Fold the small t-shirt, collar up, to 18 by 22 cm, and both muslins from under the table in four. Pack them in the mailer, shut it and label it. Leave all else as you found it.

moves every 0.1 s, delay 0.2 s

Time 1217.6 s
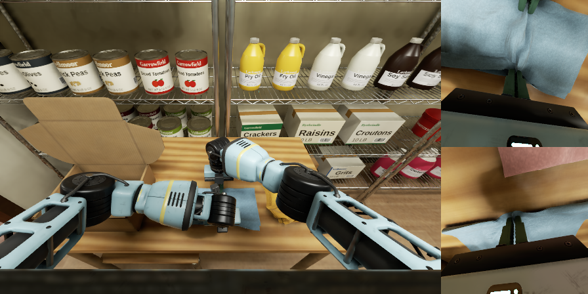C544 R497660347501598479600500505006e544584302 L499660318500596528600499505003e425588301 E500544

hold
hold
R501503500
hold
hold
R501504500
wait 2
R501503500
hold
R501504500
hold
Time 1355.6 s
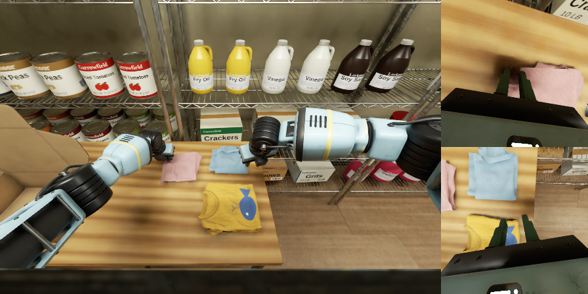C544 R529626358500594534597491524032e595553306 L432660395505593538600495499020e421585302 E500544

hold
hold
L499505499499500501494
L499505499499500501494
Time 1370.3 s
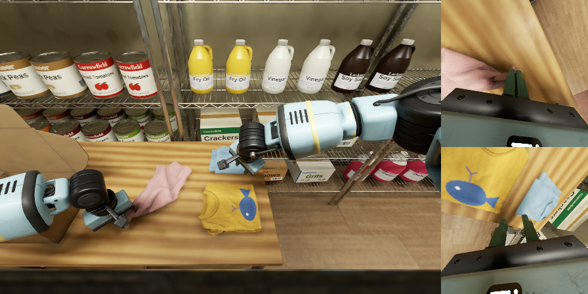C544 R518625352500594534431475568029e583539309 L418645307500600501430500429002e361567260 E500544

R500500502500495498500 L499501494500491500500
R500500501500497499500 L499501497500495500500
hold
hold
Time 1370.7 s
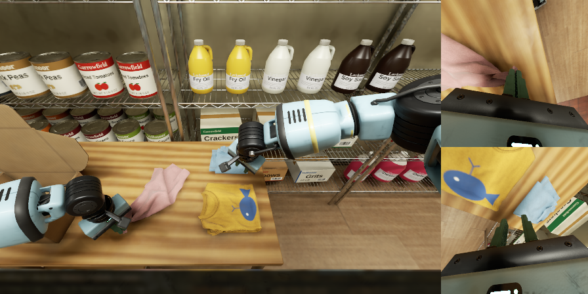C544 R518625353500594534423478560029e583539309 L417646304499600501443501418002e360567258 E500544

hold
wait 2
L502500501 B500501500
L503500501 B500503500
L503500501 B499504500
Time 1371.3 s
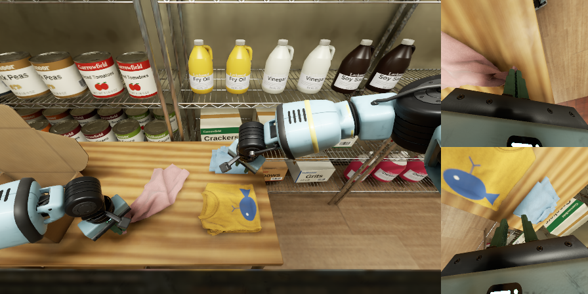C544 R518625352500594534423478560029e583539309 L418646304499600501443500418002e360567259 E500544

L504500500 B499505500
L505500500 B499505500
L507500501e503499506 B499506500
R500500501 L508500502 B499507500
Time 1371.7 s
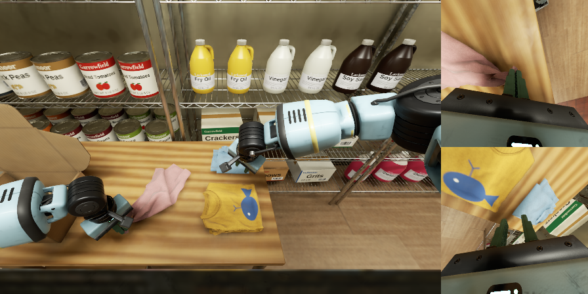C544 R519625352500594534423478560029e583539309 L419646304499600501443501418002e361568260 E500544

L508500502 B499508500
L508501500 B499509500
L509500501 B499510500
L511499502 B498511500
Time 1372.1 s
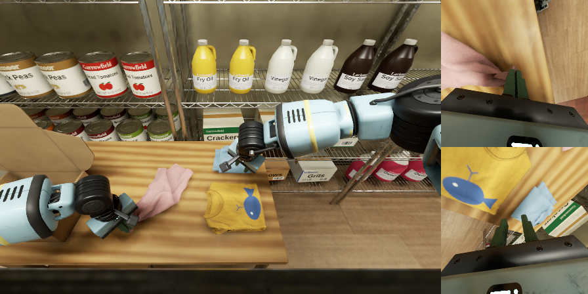C544 R518626353500594534423478560029e583539309 L423647305499600501443500418002e363569263 E500544

L512500502 B498512500
L512500501 B498512500
L512500502 B498513500
L513500502 B498513500
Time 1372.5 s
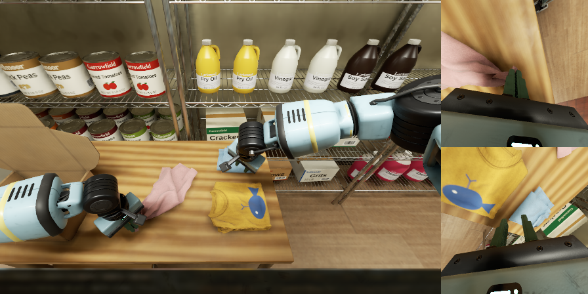C544 R518626353500594534423478560029e583539309 L428646306499600501443500418002e365571267 E500544

L514500502 B498514500
L515500502 B498515500
L515500502 B498515500
L515500502 B498516501
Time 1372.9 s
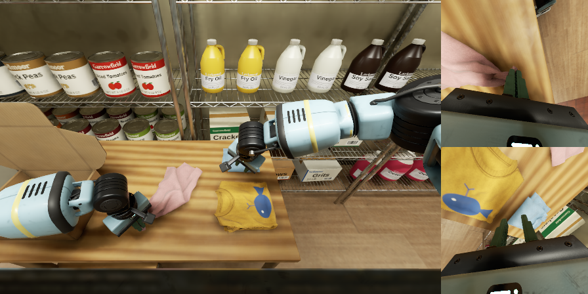C544 R518626353500594534423478560029e582539309 L434647307499600501443500418002e369573271 E500544

L516500503 B498516501
L516500503 B497516500
L516500502 B497517500
L517500502 B497517500
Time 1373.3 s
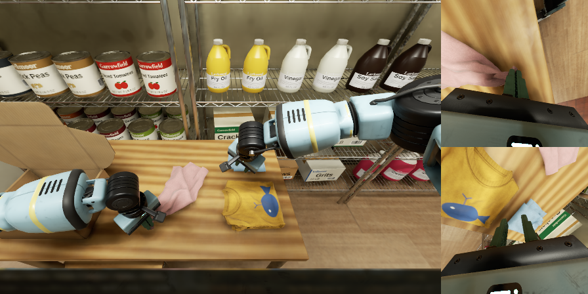C544 R519626353500594534423478560029e583539309 L441647308499600501443500418002e373576276 E500544

L517500503 B498517500
R500500500 L517500503 B498517500
L518500502 B498517500
L517500502 B497517500
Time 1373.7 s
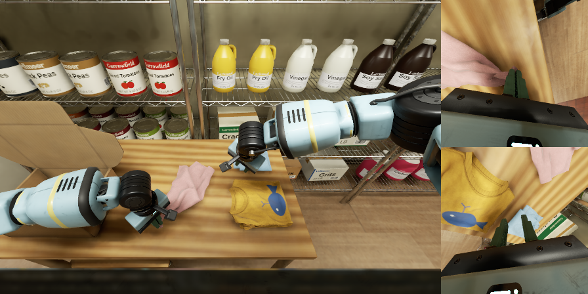C544 R518626353500594534423478560029e583539309 L448647309499600501443500418002e378578281 E500544

L517500502e512502512 B497518500
L517500502 B497518500
L517500503 B498517500
L517499503 B498516500
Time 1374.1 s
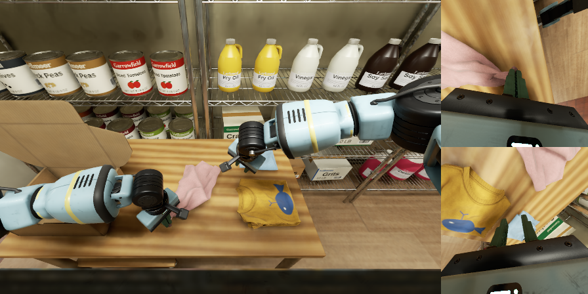C544 R519626353500594534423478560029e583539309 L455647310499600501443500418002e384580285 E500544

L517500503 B498516500
L516500502 B497516500
L515500502 B497516500
L515500502 B498516501
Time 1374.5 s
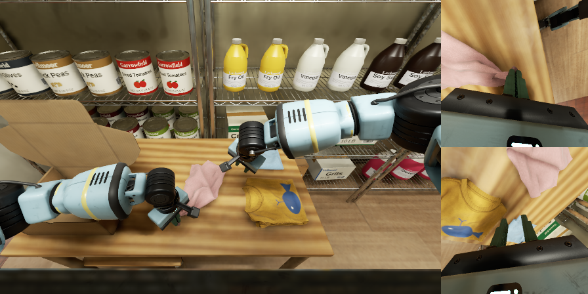C544 R519626353500594534423478560029e583539309 L462646311499600501443500418002e390581289 E500544

L515500502 B498515501
L514500503 B498514500
L513500502 B498513500
L513499501 B498513500
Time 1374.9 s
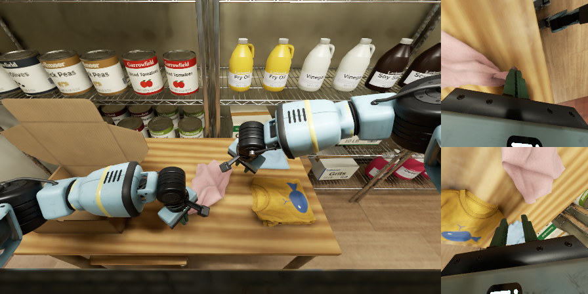C544 R519626353500594534423478560029e583539309 L469647312499600501443500418002e395583292 E500544

L512500502 B498512500
L512500502 B498512500
L511500501 B499511500
L510500501 B499510500
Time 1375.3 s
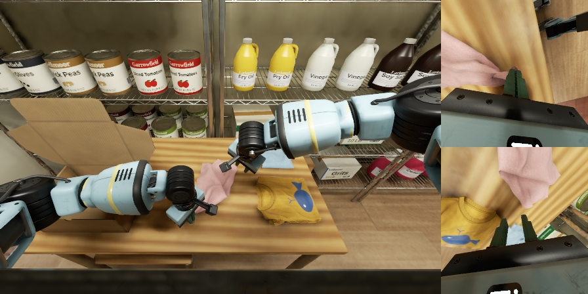C544 R519625353500594534423478560029e583539309 L474646313499600501443500418002e400584295 E500544

L509500502 B499509500
L509500501500501500500 B499508500
L507500501 B499507500
L506500501 B499507500
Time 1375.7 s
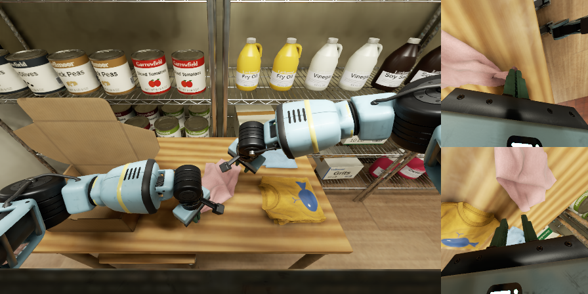C544 R519625353500594534423478560029e583539309 L478646314499600501443500418002e404585296 E500544

L506500501 B499506500
L504500501 B499505500
L503500500 B499503500
L503500500 B499502500
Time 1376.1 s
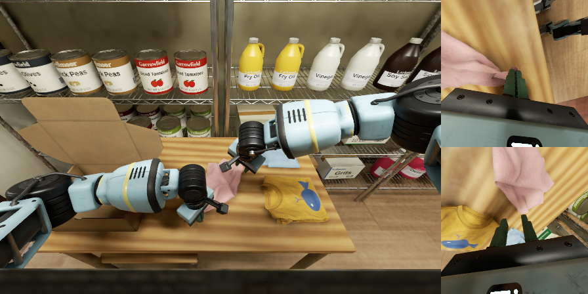C544 R519625353500594534423478560029e583539309 L480646314499600501442500418002e406585297 E500544

B500502500
L501500500
hold
hold
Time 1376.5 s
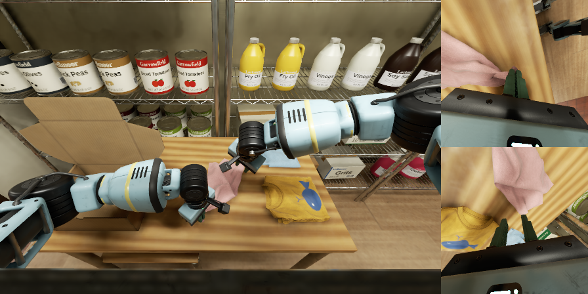C544 R519625353500594534423478560029e583539309 L481646314499600501443500418002e407585297 E500544

hold
hold
hold
hold
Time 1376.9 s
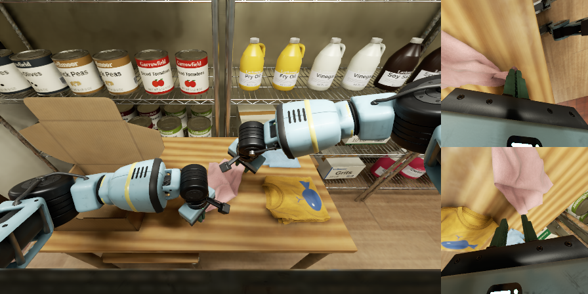C544 R519625353500594534423478560029e583539309 L481646314499600501442500418002e407585297 E500544

R496501505501497499500
R492503512503495497500
R487506518504492495500
R483509522505489494500
R481510524506488494500
